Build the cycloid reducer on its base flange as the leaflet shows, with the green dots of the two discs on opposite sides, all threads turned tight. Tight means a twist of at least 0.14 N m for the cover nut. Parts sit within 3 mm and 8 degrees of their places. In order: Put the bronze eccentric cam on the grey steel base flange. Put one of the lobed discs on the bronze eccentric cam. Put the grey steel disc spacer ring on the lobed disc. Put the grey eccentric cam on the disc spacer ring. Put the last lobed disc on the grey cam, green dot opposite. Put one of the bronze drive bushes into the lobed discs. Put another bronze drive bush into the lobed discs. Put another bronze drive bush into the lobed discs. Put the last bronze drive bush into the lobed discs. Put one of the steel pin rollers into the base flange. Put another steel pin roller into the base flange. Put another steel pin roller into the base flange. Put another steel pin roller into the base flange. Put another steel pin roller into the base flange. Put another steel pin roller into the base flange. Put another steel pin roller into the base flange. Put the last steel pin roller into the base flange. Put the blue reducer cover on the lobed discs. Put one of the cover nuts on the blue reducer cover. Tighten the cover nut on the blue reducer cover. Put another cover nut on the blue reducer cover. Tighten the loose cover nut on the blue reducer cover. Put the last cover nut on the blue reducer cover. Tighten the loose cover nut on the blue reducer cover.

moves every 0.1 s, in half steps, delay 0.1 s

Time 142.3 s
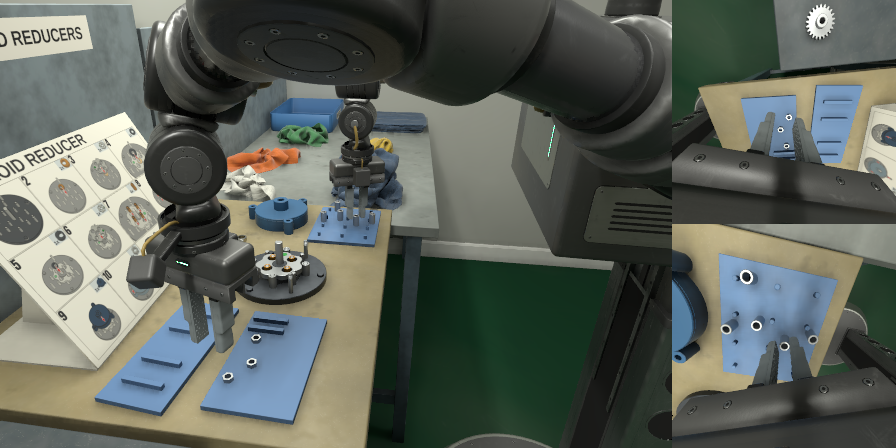C525 R512607482500600500597500525013e529503530 L465587354500600500412500547026e499494308

hold
R502502502
R502506502
hold
R500504500
hold
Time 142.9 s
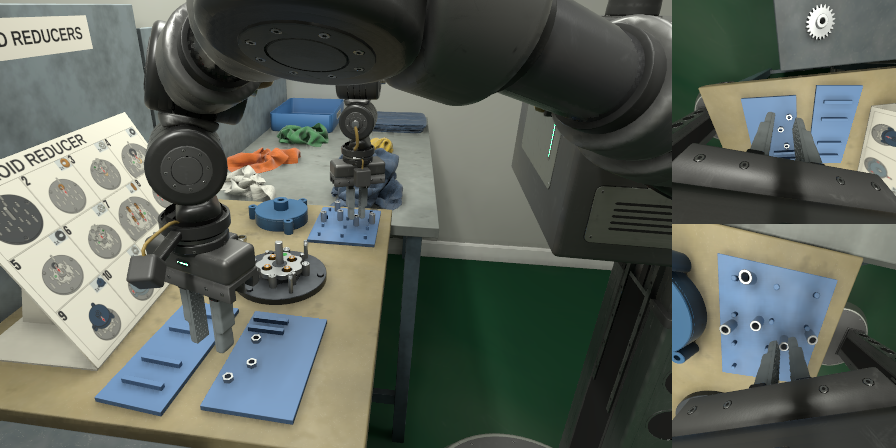C525 R512607483500600500597500525013e529503530 L465587354500600500412500547026e499494308

hold
R500494500e502490498
R500484500e504482499
R500470500e508474500
R497462496500500500493e510468500
R475460477500500500493
R451464453500500498493
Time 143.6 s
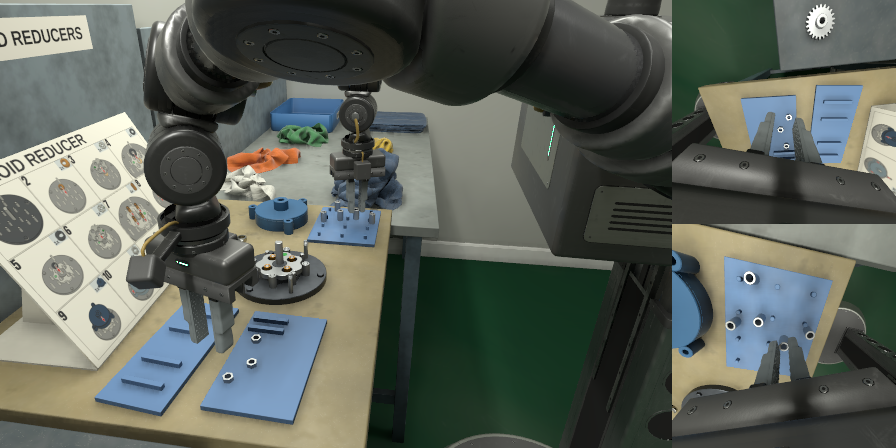C525 R512602482500600500597500525013e530498530 L465587354500600500412500547026e499494308

R431472434
R421482424500500500500
R418492421
R418496419e459504408
R418498419e464504403
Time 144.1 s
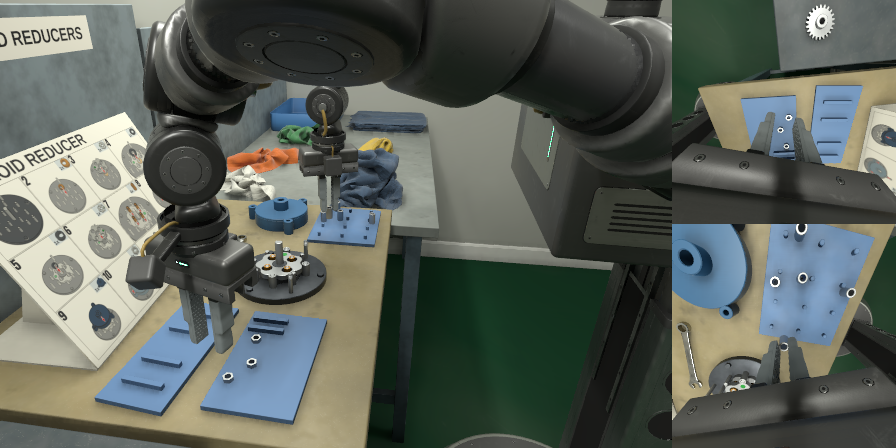C525 R495596467501600500597499525012e521496513 L465587354500600500412500547026e499494308

R416500419
R418506421
R421510424
R436512438
R452514455
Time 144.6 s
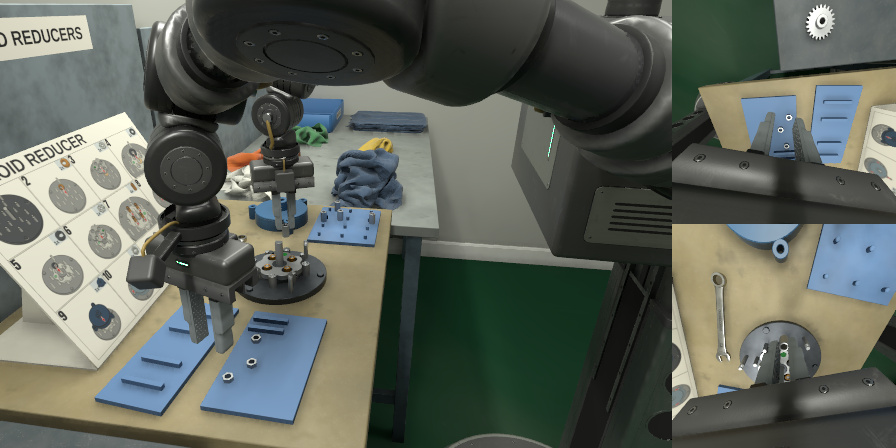C525 R474597446501600500597499525012e513500487 L465587354500600500412500547026e499494308

R473508477
R491504494
hold
hold
hold
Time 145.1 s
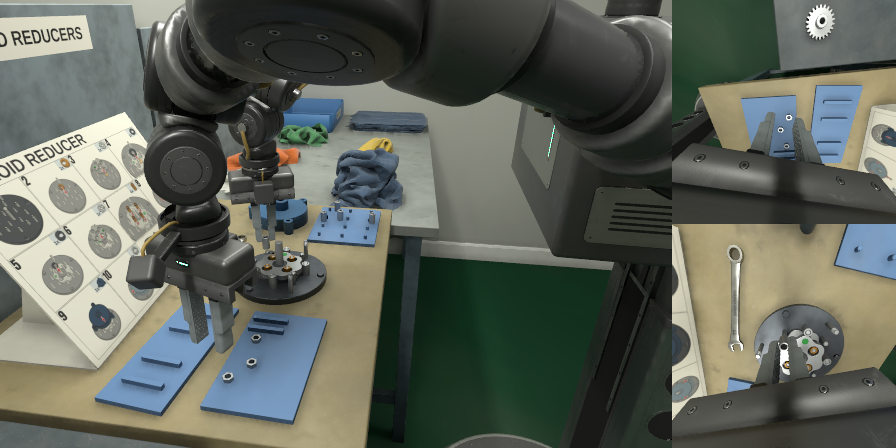C525 R468599440500600500597500525012e511504478 L465587354500600500412500547026e499494308

R502502500
R502504500
R502508502
R500510502
R500512502
